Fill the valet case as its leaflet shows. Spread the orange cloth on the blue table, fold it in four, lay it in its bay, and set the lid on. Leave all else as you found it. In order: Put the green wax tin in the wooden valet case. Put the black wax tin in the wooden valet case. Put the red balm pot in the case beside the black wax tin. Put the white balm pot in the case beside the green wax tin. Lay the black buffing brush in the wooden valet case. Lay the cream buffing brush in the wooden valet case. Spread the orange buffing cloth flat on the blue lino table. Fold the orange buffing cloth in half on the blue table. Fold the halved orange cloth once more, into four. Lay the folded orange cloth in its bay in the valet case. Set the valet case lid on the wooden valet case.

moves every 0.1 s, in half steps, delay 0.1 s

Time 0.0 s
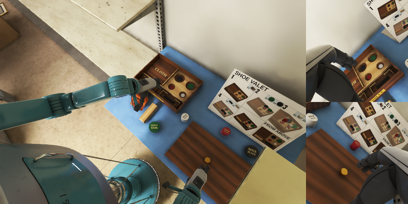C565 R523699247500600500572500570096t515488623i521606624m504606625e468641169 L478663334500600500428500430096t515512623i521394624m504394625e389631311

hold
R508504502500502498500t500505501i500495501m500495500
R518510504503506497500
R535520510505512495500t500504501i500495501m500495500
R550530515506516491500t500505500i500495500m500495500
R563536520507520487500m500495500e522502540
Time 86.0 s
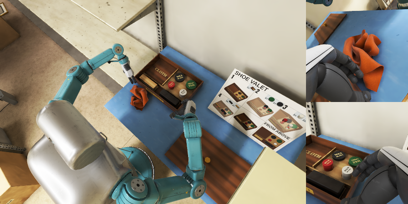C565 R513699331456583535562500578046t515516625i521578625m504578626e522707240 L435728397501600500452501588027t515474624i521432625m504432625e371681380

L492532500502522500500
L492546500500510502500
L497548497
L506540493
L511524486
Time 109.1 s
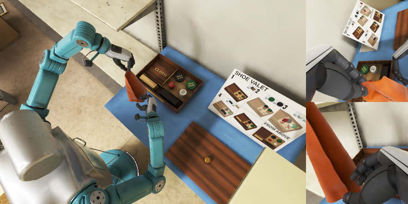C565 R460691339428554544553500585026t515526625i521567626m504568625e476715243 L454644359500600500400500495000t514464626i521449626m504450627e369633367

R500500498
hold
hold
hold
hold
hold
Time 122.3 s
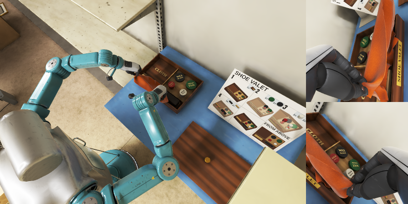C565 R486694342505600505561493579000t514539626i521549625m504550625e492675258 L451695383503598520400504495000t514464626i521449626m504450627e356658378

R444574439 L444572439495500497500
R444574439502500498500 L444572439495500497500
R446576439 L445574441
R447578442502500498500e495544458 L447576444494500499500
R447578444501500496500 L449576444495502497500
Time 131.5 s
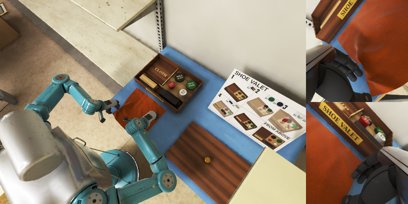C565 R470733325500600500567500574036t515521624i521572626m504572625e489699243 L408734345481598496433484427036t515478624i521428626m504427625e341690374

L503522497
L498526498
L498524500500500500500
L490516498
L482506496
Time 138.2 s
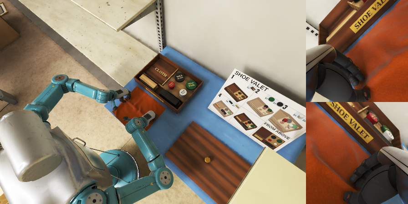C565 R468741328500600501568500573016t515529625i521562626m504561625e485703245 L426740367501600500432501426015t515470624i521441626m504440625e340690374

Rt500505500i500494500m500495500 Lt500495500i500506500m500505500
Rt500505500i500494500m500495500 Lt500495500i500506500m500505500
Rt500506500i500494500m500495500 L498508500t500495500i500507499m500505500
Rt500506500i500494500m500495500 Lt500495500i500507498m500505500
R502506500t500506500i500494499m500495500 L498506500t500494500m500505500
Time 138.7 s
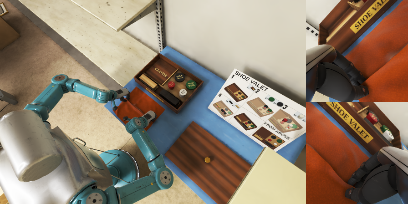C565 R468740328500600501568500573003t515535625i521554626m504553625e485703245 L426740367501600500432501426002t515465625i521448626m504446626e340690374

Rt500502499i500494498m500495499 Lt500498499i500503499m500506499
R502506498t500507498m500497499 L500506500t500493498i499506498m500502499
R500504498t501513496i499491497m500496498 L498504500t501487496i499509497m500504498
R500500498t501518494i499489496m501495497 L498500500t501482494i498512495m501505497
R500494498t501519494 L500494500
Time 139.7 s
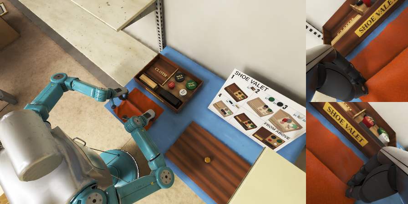C565 R468731327500600500568500573000t515536625i521550625m504551626e487699248 L426731367500600500432500426000t515463625i520450625m505449626e340685376

R473412472 L472412469
R463416461e514460519 L462416459
R455424453498498502500e522440519 L457424452
R455436451e523430517 L455434451
R459446454e517434516 L457446454
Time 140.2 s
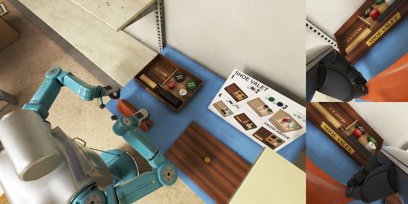C565 R459710318500600501567500574000t515536625i521550625m504551626e492686252 L417710357501600500432501427000t515463625i520450625m505449626e339676378

R469462465e512448513 L467462464e505470505
R478476477e508460510 L480476477e505466507
R490488488e505478505 L490488490e501476504
Re502490502 Le502490500
hold
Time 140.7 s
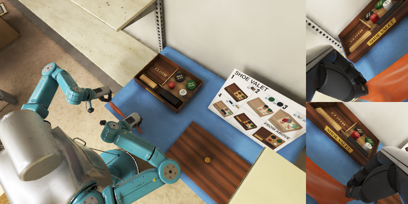C565 R453702311500600500568500574000t515536625i521550625m504551626e494677254 L411702350500600500432500426000t515463625i520450625m505449626e340670379

hold
hold
hold
hold
hold
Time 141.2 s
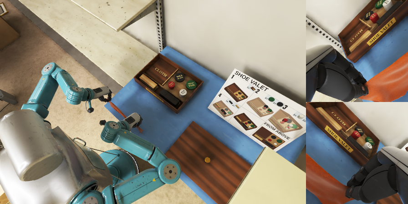C565 R453702311500600500568500574000t515536625i521550625m504551626e494677254 L411702350500600500432500426000t515463625i520450625m505449626e340670379

hold
hold
hold
hold
hold
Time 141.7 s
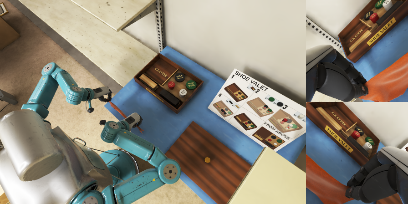C565 R453702311500600500568500574000t515536625i521550625m504551626e494677254 L411702350500600500432500426000t515463625i520450625m505449626e340670379

hold
hold
hold
hold
R503516505502500498500e504496493 L503516503
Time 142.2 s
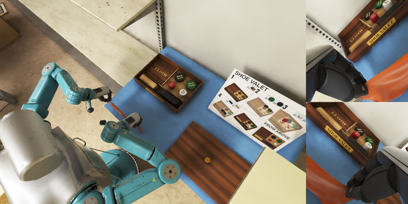C565 R453702311500600500568500574000t515536625i521550625m504551626e494677254 L411702350500600500432500426000t515463625i520450625m505449626e340670379

R508534510503500497500e507490485 L510534510502500498500
R518554520503500497500e510488480 L518554520505500497500
R528568531505500497500e509502477 L526568530505500495500
R542574544507500495500e504520480 L540574543506500493500
R552572554508500493500e499528485 L551574556506500493500
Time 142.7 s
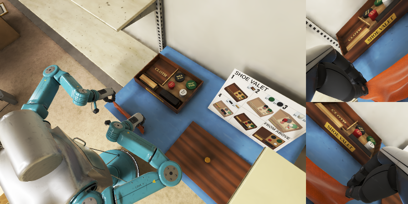C565 R457715317502600503568496574000t515536625i521550625m504551626e496677250 L415714355502600503432504426000t515463625i520450625m505449626e338678378

R556570561508500493500e494538490 L556572561508500493500
R558570564508498493500 L558568564508500491500
R556568561508498493500 L558566564508500491500
R555562559510500494500 L554562561508500493500
R546550551507500495500 L546548551505500495500e522516492
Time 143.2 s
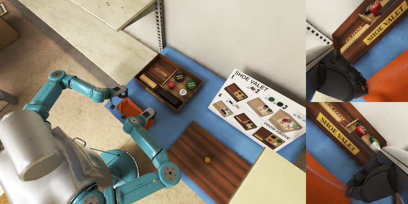C565 R472733333508599508567488573000t515536625i521550625m504551626e493685250 L430733372507599509433512427000t515463625i520450625m505449626e342686376

R538534543505500497500 L540532541503500495500e522508494
R531518535 L532518533
R525512528t502518494 L525512526m500505497
R515504517t501511496i500497498m500500498 L515504517t501490496i500503498m499499498
Rt501497499i501512502m500511500 Lt500504499i501489501m499488500
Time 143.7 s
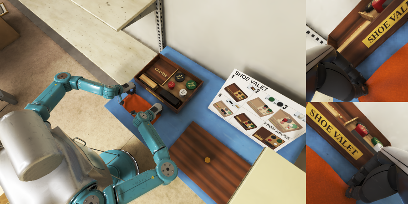C565 R481739342510599510567486573000t515536625i521550625m504551626e491687252 L438739381510599511433514427000t515463625i520450625m505449626e346687375

Rt500487499i501520500m500518500 Lt500514500i500485500m500482500
Rt500485499i500518499m500514499 Lt500516500i500482500m500483500
Rt500489500i500514498m500510500 Li500486500
Rm500505500 Lt500505500i500492500
Lt500501500i500497500m500499500
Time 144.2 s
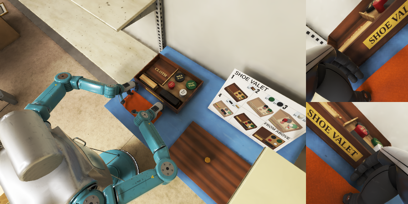C565 R481739343510599511567485573031t515523624i521569625m504570625e491687253 L439739382510599511433515427033t515477624i521430626m504429625e346687375

Ri500501500
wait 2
L502500500
R502500500
L502498502t501500500
R502498502
L502498502
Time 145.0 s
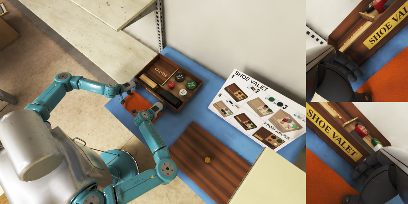C565 R482739343510599511567485573034t515522624i521571625m504572625e491687253 L439739382510599511433515427034t515477624i521428625m504428625e346687375

R502496502 L502496500
R500482502 L502482500
R498466502500498500500t500498500i500503500m500502500 L502468498500502500500t500503500i500497500m500497500
R490468500500488500500t500495500i500505500m500505500e511476498 L507468495500512502500t500505500i500495500m500495500
R484478499498478500500 L510478492502522502500
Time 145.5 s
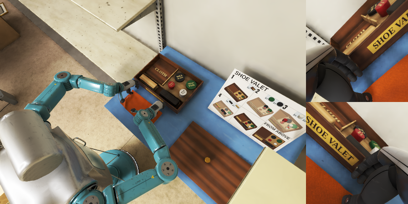C565 R481734343510599511564485575038t515520624i521574625m504574625e492684253 L440734382510599510431514429039t515480624i521426626m504426625e347685375

R478490499496470499500 L515488489501532504500
R471494500496464501500 L515494487499536504500e497480505
R467500499496460501500 L515498487499538504500e497480505
R470500498496460501500 L515500487499540504500e499482504
R468500497496460501500 L516502485499540504500e503486503
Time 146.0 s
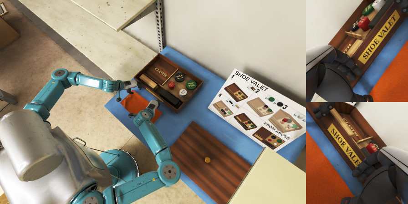C565 R474733343507599510540488591044t515517624i521576625m504576625e494681250 L444732378509599508413512452044t515482624i521424626m504423625e346681377

R467500499496462499500 L517500485499538504500e507486504
R467500499496462499500 L518500483499538504500e512486503
R469500500496460501500 L517500485499540504500
R469500500496460501500 L517500485499540504500
R467500499496462501500 L518500483499540504500
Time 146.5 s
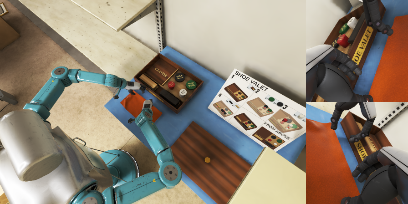C565 R466733343504600508505491599044t515517624i521576625m504576625e496678249 L448732374508600505401508485044t515482624i521424626m504423625e348677377

R467500499496462501500 L518500483499540504500
R469500500496460501500 L517500485499540504500
R469500500496460499500 L517500485499538504500
R469500500496462499500 L518500483499538504500
R467502499496462501500 L516500483499540504500
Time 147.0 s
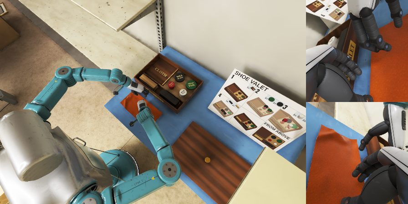C565 R456733342501600505467496594044t515517624i521576625m504576625e495674253 L453733370505600501403504524044t515482624i521424626m504423625e357676375

R467500499496460501500 L517500485501540504500
R467500499496460499500 L517502485501540504500
R467500499496460499500 L518502483499540504500
R469500500496462501500 L516502485499538504500
R474500498496466501500e487502524 L515500487501534504500
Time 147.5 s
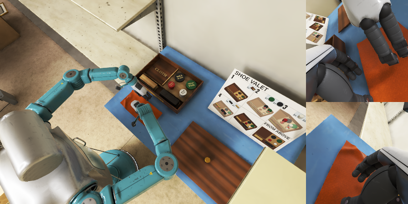C565 R449733342500600502439499579044t515517624i521576625m504576625e493674257 L457733366502600500416502554044t515482624i521424626m504423625e367678372

R478500499498474500500 L510498490502524502500
R486500499498484500500 L508498491500516500500
R492500500498492500500 L503500497500508500500
hold
hold
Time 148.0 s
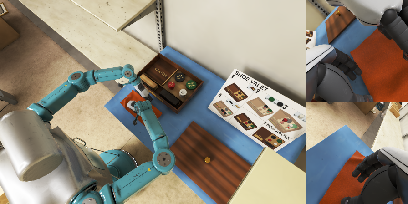C565 R445733342500600500426500567044t515517624i521576625m504576625e490675262 L459733364500600500426500567044t515482624i521424626m504423625e375679367

hold
R499512504 L501512494
R496522507 L503522488
R496530507 L503530486
R496530507 L503528488
R499526504 L502528492
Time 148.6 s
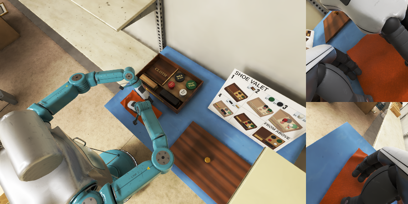C565 R444737343500600500426500567044t515517624i521576625m504576625e489677263 L460737362500600500426500567044t515482624i521424626m504423625e375681367

R500522502t500505500i500497500m500497500 L500522498t500497500i500503500m500503500e505504497
R500514500t500507500i500495500m500495500 L500516500t500495500i500505500m500505500
R500510500i500495500m500495500 L500510500i500505500m500505500
Rt500505500i500495500m500495500 Lt500496500i500506500m500505500
Rt500505500i500495500m500495500 Lt500496500i500505500m500505500
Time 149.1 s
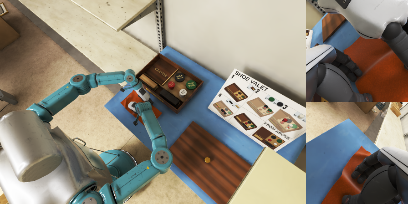C565 R444740344500600500426500568034t515522625i521571625m504571625e488679264 L460740361501600500426501567035t515479624i521428626m504429625e376682366

Rt500505500i500495500m500495500 Li500506500m500505500
Rt500505500i500495500m500495500 Lt500496500i500506500m500505500
Rt500506500i500495500m500495500 Lt500496500i500506500m500505500
Rt500506500i500495500m500495500 Lt500496500i500506500m500505500
Rt500506500i500495500m500495500 Lt500496500i500506500m500505500
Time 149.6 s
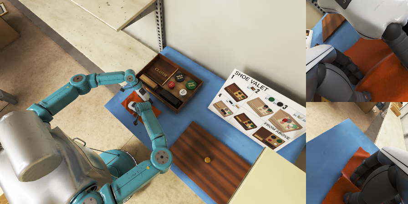C565 R444740344500600500426500568021t515528625i521564626m504563625e488679264 L460740361501600500426501567023t515474624i521436626m504437625e376682366

Rt500506500i500495500m500495500 Lt500496500i500506500m500505500
Rt500506500i500494500m500495500 L497512503t500495500i500506500m500505500
Rt501507500i500494500m500495500 Lt500495500i500506500m500505500
Rt501508500i500494500m500494500 Lt500495500i500506500m500505500
Rt501503499i500493500m500494500 Lt500495500i500507500m500505500
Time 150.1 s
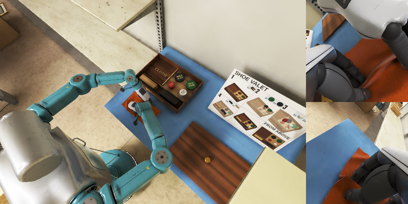C565 R444740344500600500426500568009t514533626i521557626m504557626e488679264 L460740361501600500426501567011t515469624i521444626m504444625e376682366

Ri500493499m500494499 L497510503t500495500i500507499m500505500
R500510498i500491498m500493499 Lt500494500i500503499m500506500
Rm500493499 Lt500493499m500506499
Rt501505499i500498499m500499499 L498510502i500506498m500502499
R500508498t501511497i499496498m501498498 L497508503t500487497i500509497m501504498
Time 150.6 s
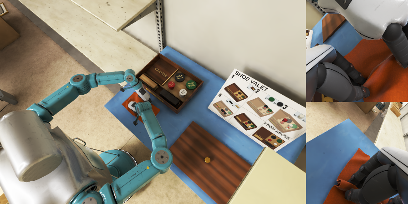C565 R444740344500600500426500567003t514532625i522549625m504550626e488679264 L460740361501600500426501567003t516467625i521449626m504450626e376682366

R500506498t502516496i499493497m501496498 Lt501483494i499512495m501505497
R500502498t502517495i498490496m501495497 L500504502t501482494
R500496498 L500498502i498512495m500505497
R498484500 L499484504
R498468502 L497468503
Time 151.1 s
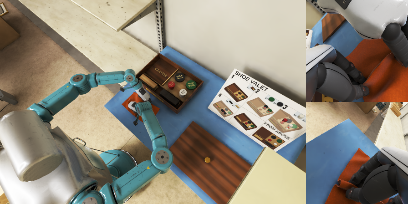C565 R444740344500600500426500567001t514535625i520550625m505551625e488679264 L460740361500600500426500567000t516465625i522449626m504451625e375682366

R495446505e505466505 L492446507
R490430510e504456509 L488432510
R478418518e496454520 L482422517
R470414526e485456530 L475420523
R459418536e475456540 L467422530
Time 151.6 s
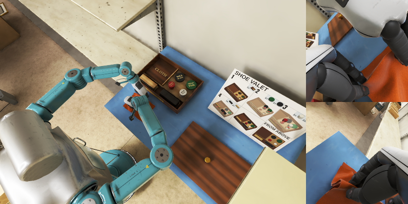C565 R440721347500600500426500567001t514535625i520550625m505551625e488668268 L456721365500600500426500567000t516465625i522450626m504451625e370673371

R454426543e465460548 L464428535
R451438545e461466547 L461436537
R457448540 L464444535
R467464530 L470460526
R477476522 L480474518
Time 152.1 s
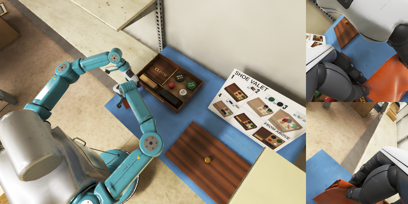C565 R429705357500600499426500567001t514535625i520550625m505551625e478660279 L447705373501600500426500567000t516465625i522450626m504451625e363665375

R489488512502500500500 L490488510
hold
hold
hold
hold
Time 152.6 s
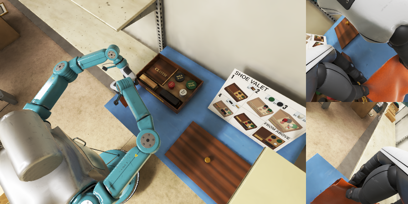C565 R427704359500600500426500567001t514535625i520550625m505551625e477659280 L445704374500600500426500567000t516465625i522450626m504451625e362665376

hold
hold
hold
hold
hold
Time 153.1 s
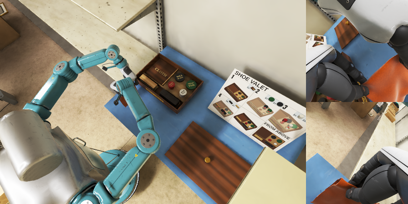C565 R427704359500600500426500567001t514535625i520550625m505551625e477659280 L445704374500600500426500567000t516465625i522450626m504451625e362665376

hold
hold
hold
hold
hold
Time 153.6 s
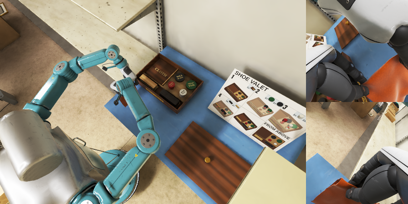C565 R427704359500600500426500567001t514535625i520550625m505551625e477659280 L445704374500600500426500567000t516465625i522450626m504451625e362665376

R503514495 L505514495
R510530490 L510530490
R520548482 L520548482
R530560474 L528560473e523522491
R541566462 L541566462
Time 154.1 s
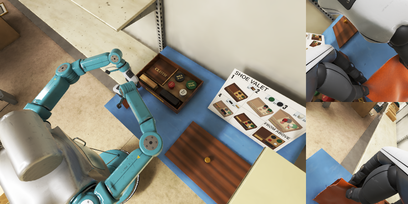C565 R431713355500600500426500567001t514535625i520550625m505551625e481665276 L449713371500600500426500567000t516465625i522450626m504451625e365669374

R551568454e539530453 L549568455
R556566451 L556566449
R556562449 L556562449
R554556450 L554554450
R551550452498500500500 L551550452
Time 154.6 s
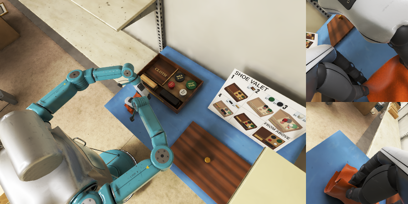C565 R445729343500600500426499567001t514535625i520550625m505551625e490673262 L463729358500600500426500567000t516465625i522450626m504451625e378677366

R549544455 L549546455
R546540459e520514455 L546540459
R536532467 L536530467
R525522477 L525520477
R513510488 L513510488t500490497i499505498m500499499
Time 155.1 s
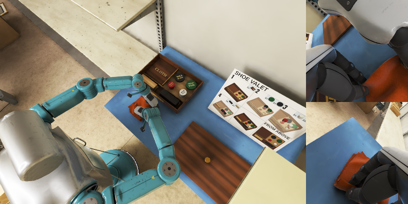C565 R455738333500600500426500567001t514535625i520550625m505551625e494677253 L473738349500600500426500567000t516465625i522450626m504451625e387681358

L505504495t500501499i499492500m500489500
L502500500t499508500i499484500m501488500
Lt499510500i499486499m501486500
L502498500i500489499
L502498498i500496500
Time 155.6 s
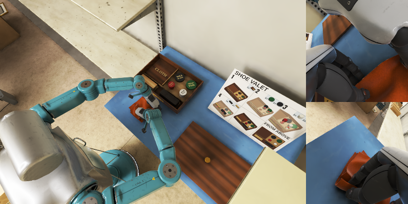C565 R456739332500600500426500567001t514535625i520550625m505551625e495678251 L474739348500600500426500567021t515472624i521435625m504436625e389681355

hold
hold
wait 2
L500482502t500504500i500496500m500496500
L499464506e498474510
L490446516500496500500
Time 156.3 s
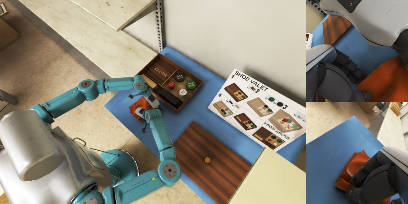C565 R456739333500600500426500567001t514535625i520550625m505551625e495677251 L475736348500600500426500567030t515476624i521431625m505431625e389679356

L475438529500488500500
L451446549500478500500
R500498502 L431460563500470500500
R498484502502502500500 L420468567500466502500e400476564
R499466504502504500500 L418470560498464500500e396474555
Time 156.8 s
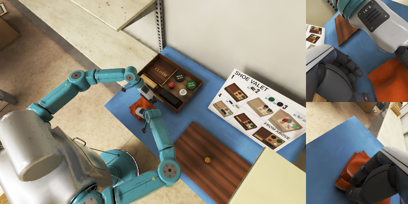C565 R456739333500600500426500568001t514535625i520550625m505551625e495677251 L463723359500600501415500553034t515478624i521429625m505429625e371672371

R499442506502508500500 L422476547498464498500
R498422508502512502500 L430482532499464496500
R504408511502514502500 L439486519499464496500
R509400516502516502500e506446501 L444490513499464494500
R516398522502516502500e503444505 L445492509500462492500
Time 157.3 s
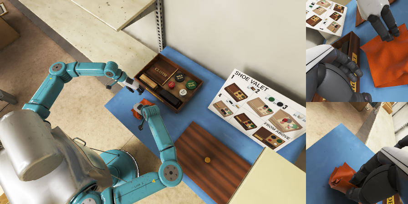C565 R456720335499600502433498574001t514535625i520550625m505551625e497667250 L445718369503600501403503523034t515478624i521429625m505429625e346668379

R523400525502516502500e498450508 L443492506502462492500
R534408532502516502500e495458513 L444494502499464494500
R542418542503518503500e492462519 L444494502500464492500
R556442553503524503500 L442496502500464492500
R567462561506528501500 L442492502500464492500
